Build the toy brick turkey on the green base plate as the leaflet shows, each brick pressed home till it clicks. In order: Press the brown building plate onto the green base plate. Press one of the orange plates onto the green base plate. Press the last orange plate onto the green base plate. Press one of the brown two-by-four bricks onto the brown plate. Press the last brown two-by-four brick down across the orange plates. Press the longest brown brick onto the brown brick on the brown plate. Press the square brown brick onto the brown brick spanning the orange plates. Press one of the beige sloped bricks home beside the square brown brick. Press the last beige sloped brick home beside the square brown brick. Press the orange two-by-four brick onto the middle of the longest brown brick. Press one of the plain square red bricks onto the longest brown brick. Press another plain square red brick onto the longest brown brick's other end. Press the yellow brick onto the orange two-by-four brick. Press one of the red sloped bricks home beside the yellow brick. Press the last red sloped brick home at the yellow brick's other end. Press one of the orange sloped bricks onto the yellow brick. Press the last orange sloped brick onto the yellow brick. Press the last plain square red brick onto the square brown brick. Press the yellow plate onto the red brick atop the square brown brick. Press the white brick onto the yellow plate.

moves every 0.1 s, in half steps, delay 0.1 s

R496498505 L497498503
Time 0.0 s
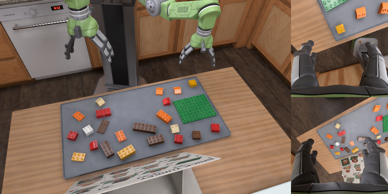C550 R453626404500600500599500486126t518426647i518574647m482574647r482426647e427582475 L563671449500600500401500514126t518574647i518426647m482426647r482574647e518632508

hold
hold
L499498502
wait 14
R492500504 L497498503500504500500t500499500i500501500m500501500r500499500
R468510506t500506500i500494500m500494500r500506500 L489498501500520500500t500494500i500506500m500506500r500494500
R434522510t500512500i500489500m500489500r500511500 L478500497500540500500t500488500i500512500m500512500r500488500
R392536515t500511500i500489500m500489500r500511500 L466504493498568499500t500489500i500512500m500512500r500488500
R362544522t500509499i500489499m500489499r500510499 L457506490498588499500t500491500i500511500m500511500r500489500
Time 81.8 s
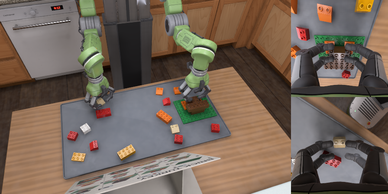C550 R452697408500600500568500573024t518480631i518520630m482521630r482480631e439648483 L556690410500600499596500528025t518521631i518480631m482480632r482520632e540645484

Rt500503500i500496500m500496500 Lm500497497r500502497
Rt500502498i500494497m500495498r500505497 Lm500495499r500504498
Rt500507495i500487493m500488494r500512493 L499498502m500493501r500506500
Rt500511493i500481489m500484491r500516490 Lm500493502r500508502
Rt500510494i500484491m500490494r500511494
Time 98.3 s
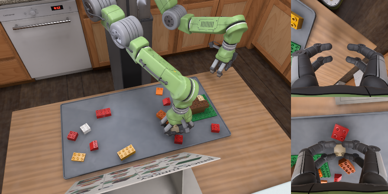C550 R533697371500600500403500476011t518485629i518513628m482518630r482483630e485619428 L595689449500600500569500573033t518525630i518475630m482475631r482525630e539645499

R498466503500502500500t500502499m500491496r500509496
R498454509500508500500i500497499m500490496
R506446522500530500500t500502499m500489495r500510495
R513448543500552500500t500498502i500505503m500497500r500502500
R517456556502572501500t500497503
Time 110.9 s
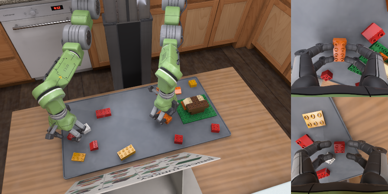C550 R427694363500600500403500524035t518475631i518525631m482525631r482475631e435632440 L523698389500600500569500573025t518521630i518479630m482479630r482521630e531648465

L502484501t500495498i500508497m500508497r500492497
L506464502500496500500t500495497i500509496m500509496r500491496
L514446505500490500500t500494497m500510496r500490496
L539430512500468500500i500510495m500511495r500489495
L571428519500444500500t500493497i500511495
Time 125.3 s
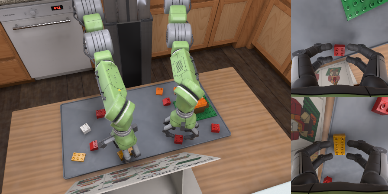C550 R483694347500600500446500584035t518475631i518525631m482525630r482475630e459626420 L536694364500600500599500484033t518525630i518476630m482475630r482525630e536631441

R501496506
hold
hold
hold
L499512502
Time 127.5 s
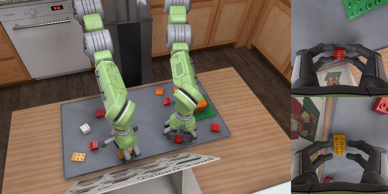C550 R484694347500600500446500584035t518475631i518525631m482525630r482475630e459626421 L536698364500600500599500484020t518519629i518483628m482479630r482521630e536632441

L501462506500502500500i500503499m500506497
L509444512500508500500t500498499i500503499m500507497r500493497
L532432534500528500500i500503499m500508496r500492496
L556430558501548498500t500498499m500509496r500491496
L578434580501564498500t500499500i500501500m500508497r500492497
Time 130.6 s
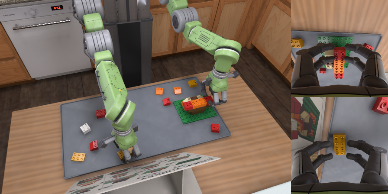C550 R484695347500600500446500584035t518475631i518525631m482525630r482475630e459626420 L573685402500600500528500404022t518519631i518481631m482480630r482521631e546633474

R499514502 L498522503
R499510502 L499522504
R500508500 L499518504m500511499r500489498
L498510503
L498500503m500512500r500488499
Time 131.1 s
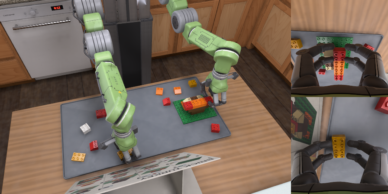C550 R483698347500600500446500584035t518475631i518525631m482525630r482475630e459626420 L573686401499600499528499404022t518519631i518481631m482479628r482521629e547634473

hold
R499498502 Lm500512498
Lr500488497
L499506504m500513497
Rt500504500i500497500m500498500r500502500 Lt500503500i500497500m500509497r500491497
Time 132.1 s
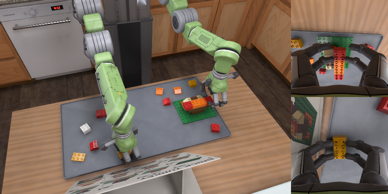C550 R483698347500600500446500584026t518480631i518522631m482521630r482480630e459627420 L573686402500600500528500404042t518530632i518472631m482478629r482522629e546634473

Lt500500499m500493501r500506501
Ri500495498 Lm500495502r500505502
Rt500502499m500495498r500506498
Rt500503499i500494498m500494497r500506497
Ri500493498m500493497r500507497
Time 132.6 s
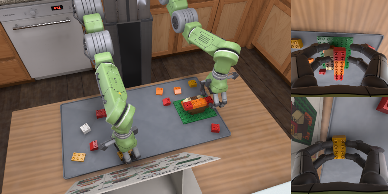C550 R483698347500600500446500584026t518479630i518521630m482521630r482479630e459627420 L573686401500600500528500404045t518531631i518470631m482470631r482530630e546634474

Rt500504498i500492497m500492496r500508496 L499496502t500499500i500503500m500503500r500497500
R498492503t500505498i500491496m500491496r500509496 L499486502t500497500i500505500m500505500r500495500
R500482503r500510495 L499474504500498500500t500497500
R502464504t500506497i500490495m500490495r500511495 L503472510500484500500t500497499i500502498m500502499r500498499
R510452510500502500500i500489495m500489494r500512494 L506478515500466500500t500493498i500508496m500507497r500493497
R533448526500504500500t500507497i500488495m500488494 L511490526500440500500t500499500i500501500m500501500r500499500
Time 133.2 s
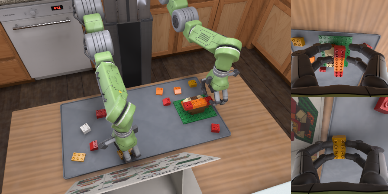C550 R484695347500600500446500584026t518479630i518520630m482521630r482479630e459626421 L573682402500600500532500405038t518528631i518474631m482474630r482526630e546632474

R562454545500506500500m500487494r500513494 L517498533500418500500t500498500i500506499m500506499r500494499
R585460560500510500500 L521504539500406500500t500501501i500497502m500498502r500503502
R599468568502512501500 L521504539500402500500m500498501
R604472572502512501500m500488495 L518504539502402501500
R604474572502510501500i500489495r500512494 L519506537502402501500
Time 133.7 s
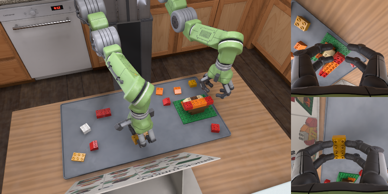C550 R500684358500600499452500588025t518479630i518520630m482520630r482479630e466627428 L578682410500600499586499448032t518525630i518477630m482477630r482524630e546636479

R602472571501510498500m500489495 L518506536500404500500
R603472569501512498500 L516506538500404500500
R602474571501512498500 L516506538502404501500
R604480572501510498500t500506497 L519506537502402501500
R602490573500510500500i500490496e555478520 L519508537501402498500
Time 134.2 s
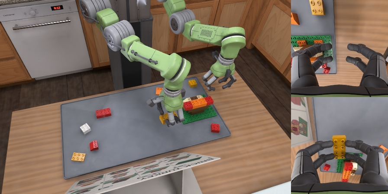C550 R527678376500600500461500592025t518479630i518520630m482520630r482479630e478626435 L583683419500600499595501531034t518525631i518475630m482475630r482525631e546642484

R602494571500512500500m500490495r500511495e556472523 L519510537501404498500
R596498569501512498500e555474520 L516514538502404501500e498514516
R587500561500510497500e552480517 L516514538502404501500e498500509
R566500548500506497500e540484513 L516514535500408500500e498494509
R543500533500504497500 L514514531500418497500
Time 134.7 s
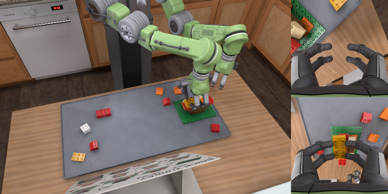C550 R553677393499600500470500595025t518479630i518520630m482520630r482479630e493620441 L588687428499600500538500593034t518525631i518475630m482475630r482525631e545646489

R521500516 L509512524501436498500
L504506518500456500500
R497498500500500500500 L503502510500478500500
Re501494498 L499500504e502512497
hold
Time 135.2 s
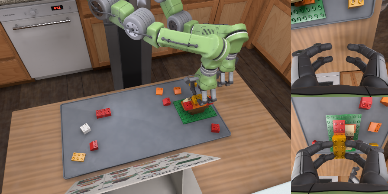C550 R559677397500600500472500596025t518479630i518520630m482520630r482479630e496618442 L591689434500600500488500599034t518525631i518475630m482475630r482525631e544648492

hold
hold
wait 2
R494498501
L497498500
hold
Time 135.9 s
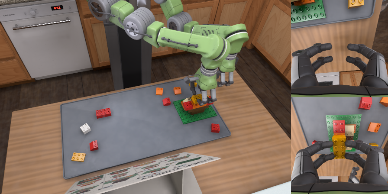C550 R559677397500600500472500596025t518479630i518520630m482520630r482479630e496618442 L591689434500600500488500599034t518525631i518475630m482475630r482525631e544649491

L496498502
hold
hold
R496508502
R495516504
R495518504
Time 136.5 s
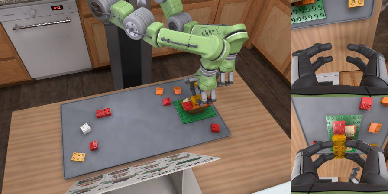C550 R559678397500600500472500596025t518479630i518520630m482520630r482479630e496618442 L590689434500600500489500599034t518525631i518475630m482475630r482525631e544649491

R496512502
hold
hold
hold
R496518502
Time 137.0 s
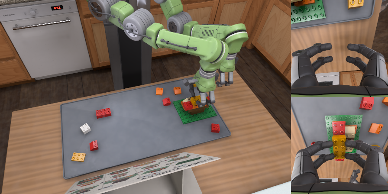C550 R559680397500600500472500596026t518479630i518520630m482520630r482479630e496619442 L590689434500600500489500599034t518525631i518475630m482475630r482525631e544649491

R496530502
R496538502
R496546502t500507496i500486494m500486494r500513494
R496540502t500509496i500484493m500485493r500515493
R495536504t500510496i500482492m500482492r500517492
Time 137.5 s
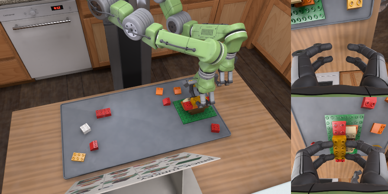C550 R559681397501600499472501596026t518479628i518521628m482521628r482479628e496620442 L590689434500600500489500599034t518525631i518475630m482475630r482525631e544649491

R496520502t500512495i500480491m500480491r500519491 L504502495
R496504502i500479491m500479491r500520490
R496500502
Rr500520490
hold
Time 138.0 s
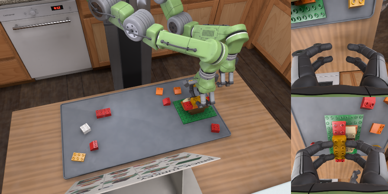C550 R559681397500600500472500596026t518479629i518521629m482521629r482479629e496620442 L591689433500600500489500599034t518525631i518475630m482475630r482525631e545649491

Rt500511495i500481491m500481491r500518491
Rt500508496i500486494m500486494r500514494
Rt500503499i500495498m500495498r500505498
R496504502t500499500i500501500m500501500r500500499
Rr500499500
Rt500498500i500503500m500503500r500498500
R496504502t500497500i500503500m500503500r500497500
Rt500493500i500507501m500507501r500493501
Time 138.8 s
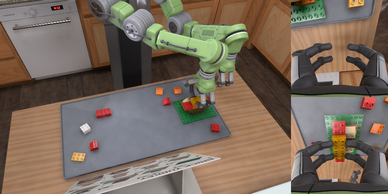C550 R559681397500600500472500596028t518478630i518522629m482522629r482478629e496620442 L591689434500600500489500599034t518525631i518475630m482475630r482525631e544649491

Rt500492501i500508501m500508501r500490501
Ri500506501m500506501r500494501
Rt500498501
hold
Ri500497500m500497500r500502500
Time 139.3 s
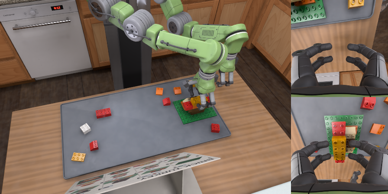C550 R559682397500600500472500596044t518469631i518530630m482530630r482470630e496620442 L591689434500600500489500599034t518525631i518475630m482475630r482525631e544649491

R498486503t500503500i500495500m500495500r500505500
R494474501t500504500 L493498500
R476472495500502500500t500503499i500498499m500498499r500502499 L472494494
R452482484t500507498i500492497m500492497r500507497 L448490485
R415494470t500501500i500499500m500500501r500500501 L417486474
R384506457t500502499i500494499m500494499r500506499 L394484464
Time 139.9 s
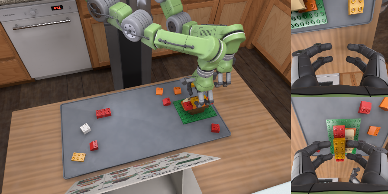C550 R555677396500600500472500596034t518474630i518524629m482524629r482475629e493621442 L586688432500600500489500599034t518525631i518475630m482475630r482525631e543649492

R370514453t500499501i500503502m500503502r500498502 L379486460
R369518450 L376490458
R371520451t500499501 L376494458
R371522452 L378496459
R372522453i500501500 L376498458
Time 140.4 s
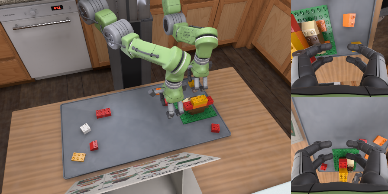C550 R524681384500600500473500596033t518475630i518524631m482524631r482476630e474630442 L557686422501600501489500599034t518525631i518475630m482475630r482525631e538650492

R372520453 L378504459
R371520451 L388516462
R371520451 L403530469
R372520453 L431536478
R372520453 L459532488
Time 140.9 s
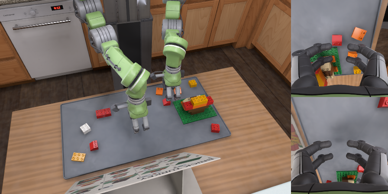C550 R491686371500600500472500596034t518475631i518525631m482525631r482475631e459635440 L528689412501600501488499599034t518525631i518475630m482475630r482525631e534653484

R374520454 L482520497
R377518454
R383518456
R392516460 L502498501
R416512471
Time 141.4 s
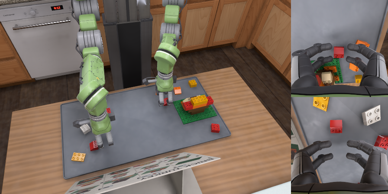C550 R459692359500600501472500596034t518475631i518525631m482525631r482475631e447635434 L522694410500600500488500599034t518525631i518475630m482475630r482525631e533656482

R445508480
R473504492
R493498500
hold
hold
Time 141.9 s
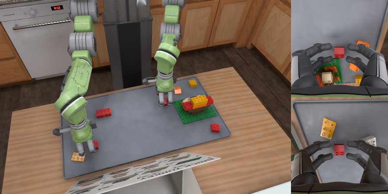C550 R446694354500600500472500596034t518475631i518525631m482525631r482475631e442634431 L522694410500600500489500599034t518525631i518475630m482475630r482525631e533656482

hold
hold
R502500501 L502500501
R504498501
hold
hold
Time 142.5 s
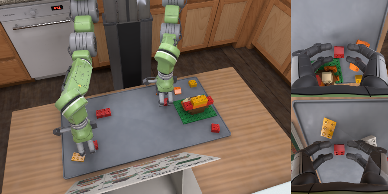C550 R447694354500600500473500596034t518475631i518525631m482525631r482475631e442634431 L522694410500600500489500599034t518525631i518475630m482475630r482525631e533656482

hold
L502512501
L502524501
L502522501
L502512501
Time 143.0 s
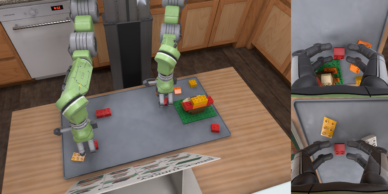C550 R447694354500600500473500596034t518475631i518525631m482525631r482475631e442634431 L523696410500600501489499599034t518525631i518475630m482475630r482525631e533657482

hold
hold
hold
L500500503t500494500i500505500m500505500r500495500
L500502503
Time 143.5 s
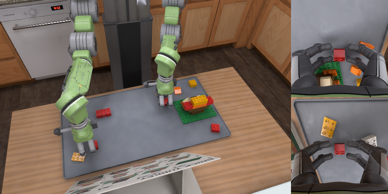C550 R447694354500600500473500596034t518475631i518525631m482525631r482475631e442634431 L523698410500600500489500599034t518525631i518475631m482475630r482525631e533658483

Li500505500m500505500r500495500
Lt500500499i500502499m500502499r500497499
Lt500499499i500504498m500504498r500495498
Li500504498m500505498
Lt500498499m500505498r500495498
hold
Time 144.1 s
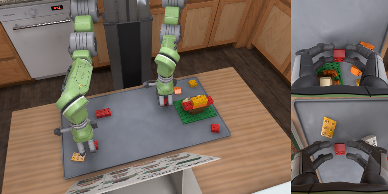C550 R447694354500600500473500596034t518475631i518525631m482525631r482475631e442634431 L523698410500600500489500599021t518519630i518482629m482479630r482521630e533658483

L500492500
L500482500
L502466501500502500500i500501500m500506498r500494498
L506452502500508500500t500499499i500502499m500507497r500493497
L520438500500530500500t500498500i500503499m500508497
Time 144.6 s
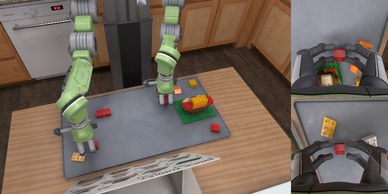C550 R447694353500600500473500596034t518475631i518525631m482525631r482475631e442634431 L523695410500600500489500599018t518518629i518484628m482479630r482521630e533657482

L535434497500556500500t500501502i500497502m500502500r500498500
L549436495500576500500
L555440494500588500500r500497500
L558442494500594500500m500503500
L559446492500596500500
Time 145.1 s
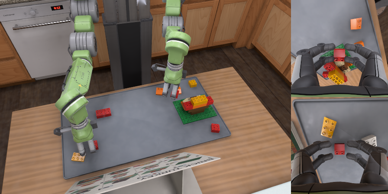C550 R447694354500600500473500596034t518475631i518525631m482525631r482475631e442634431 L532679408499600500538500592020t518518630i518482630m482479631r482521631e535645480

L558460494500594500500r500497499
L558476494500594497500m500504499r500496499
L558488494500594497500
L558494494498594499500
Re500502497 L558498494500594500500m500505498r500495498e515470494
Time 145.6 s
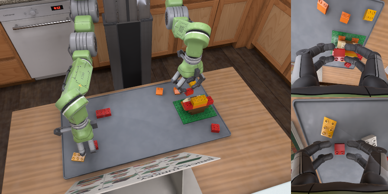C550 R447694354500600500473500596034t518475631i518525631m482525631r482475631e442634431 L547671406500600500594500533021t518518631i518482630m482480632r482520632e538633479

L558500494498594499500e517478488
Re500502497 L556500493498596499500m500505497e517486485
L558502494498594499500m500506497e519496482
Re500502497 L558500494498594499500r500494497e519492482
L558502494498592499500m500506497
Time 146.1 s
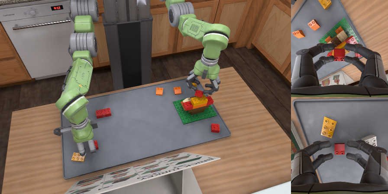C550 R447694353500600500473500596034t518475631i518525631m482525631r482475631e442635431 L562671404499600500588501452021t518519631i518482630m482480632r482520632e543628476

L552502495498588499500
L546504495498578499500m500507496
L534506498500556500500r500493496
L520506500498534499500
L509504502500516497500m500507496
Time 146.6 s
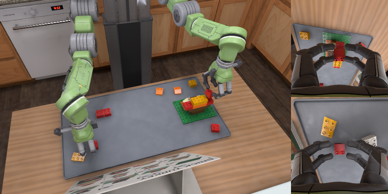C550 R447694354500600500473500596034t518475631i518525631m482525631r482475631e442635431 L574672402499600500535501407021t518519631i518482630m482480631r482521632e547625473

Lm500508496r500492496
L499498502500502500500
hold
Lr500491495
L500502503m500509496
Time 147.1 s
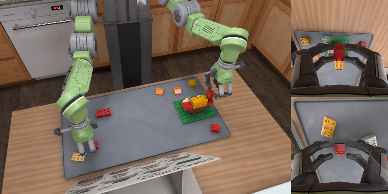C550 R447694354500600500473500596034t518475631i518525631m482525631r482475631e442635431 L575673402500600500528500404021t518519631i518482630m482480631r482521631e547625473

L499514502
L496528502500502500500r500490495
L494528501m500510496
L496520502
L496512502r500489495
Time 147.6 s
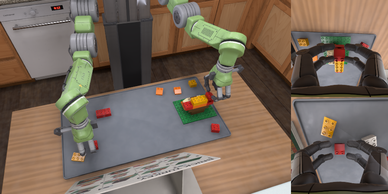C550 R447694354500600500473500596034t518475631i518525631m482525631r482475631e442635431 L575678402500600501527501404021t518519631i518482630m482480631r482521631e547627473

L498510503m500511495
hold
hold
R502508501 L500512503r500488495
R502516501500502500500 L500522503m500512495
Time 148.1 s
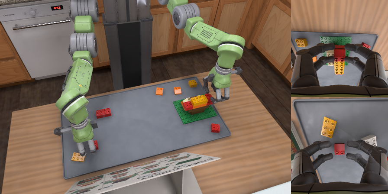C550 R447694354500600500473500596034t518475631i518525631m482525631r482475631e442635431 L574680402500600500527500404021t518519631i518482630m482479631r482520631e547628473

R500518503 L500528503501500498500
R500514500 L499528502m500513495
R500510500 Lr500488495
R501508498 Lm500515497r500488496
L499512504r500487497
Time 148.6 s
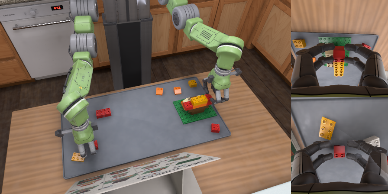C550 R447697354500600500473500596034t518475631i518525631m482525631r482475631e442636430 L575681402500600499527499404021t518519631i518482630m482478629r482520629e547629473

L499502504m500516498
L499500504r500487497
Lm500516496
Lr500487496
Lm500517495
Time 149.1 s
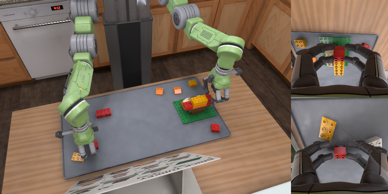C550 R447698353500600500473500596034t518475631i518525631m482525631r482475631e442636430 L574681402500600500527500404021t518519631i518482630m482479631r482520631e547629473

R500500503t500503500i500497500m500497500r500503500 Lt500503500i500497500m500513495r500489495
Rt500506500i500495500m500495500r500505500 Lt500509500i500491500m500507495r500495495
R500502503i500495500m500495500 Lt500512501i500488500m500502496r500500496
Ri500496500m500496500r500504500 Lm500500496r500502496
R500500503t500499500i500497499m500497499r500503499 Lm500498498r500503498
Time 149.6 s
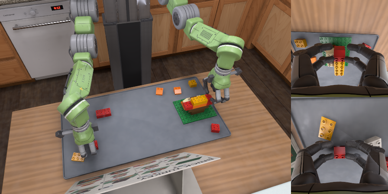C550 R447698354500600500473500596025t518480631i518521631m482521631r482479631e442636431 L574681402500600500527500404036t518526631i518475630m482480630r482521630e547629473

Rt500500499i500496498m500495498r500505498 Lt500501500m500496499r500505500
Lm500494500r500507502
Rt500501499 Lt500500499m500493502r500506503
Rm500495498 Lm500494502r500505502
Lm500496502
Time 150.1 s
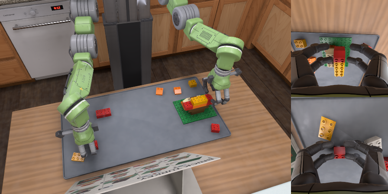C550 R447698354500600500473500596020t518480630i518516629m482521631r482479631e442636431 L574681402500600501527501404045t518531631i518469630m482474628r482528629e547629473

hold
L500496503t500499500i500503500m500502501r500497500
R500492503 L500486503t500497500i500505500m500505500r500495500
R500482503 L502474504500502500500t500495500
R503466502 L509470512500516500500t500497499i500502499m500502499r500498499
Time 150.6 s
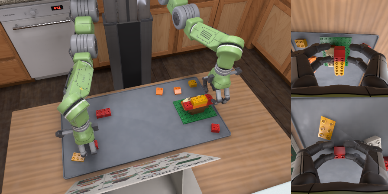C550 R447698354500600500473500596019t518481629i518516629m482521631r482479631e442636431 L575680402500600501527501404041t518529631i518472630m482473630r482527630e547629473

R511452506t500501499i500498499m500493497r500506497 L519476525500538500500t500493498i500508497m500508497r500492497e504496511
R539450518r500507497e504490498 L533486546499566502500t500500501i500501500m500501500r500499500e506508522
R570456531 L545496560499588502500t500498500i500506499m500506499r500494499e507516530
R597466541e521500509 L552506567500600500500t500501501i500498502m500497502r500503502e504516534
R610474547500498500500t500500502i500504503m500498500r500502500 L553516566501600498500e504520531
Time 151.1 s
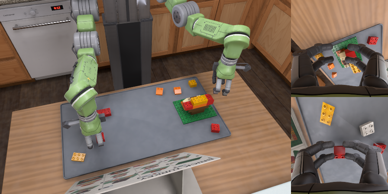C550 R457687358500600500473500596017t518482628i518515628m482520631r482479631e445635433 L582676411500600500477500403031t518525630i518478629m482479629r482522629e548629478

R616478549 L545538557501588498500e503526525
R616480549r500503500 L534558544502570501500e501528521
R616478549m500497500 L519558527502544501500i500499500
R616480549m500497499r500504499 L509546514500522500500
R615478548m500496499 L502526507
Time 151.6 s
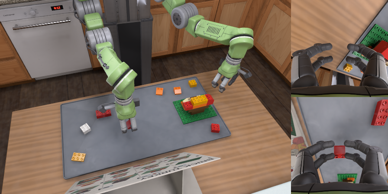C550 R487682370499600499473500596021t518482630i518518631m482521632r482480631e456636439 L591687422499600500425500434033t518525631i518475631m482476631r482525631e548635485

R615478548m500496498
R614478549e550468508 Le500502500
R614478549m500495498r500504498
R616478549r500505498
R614482549m500495498
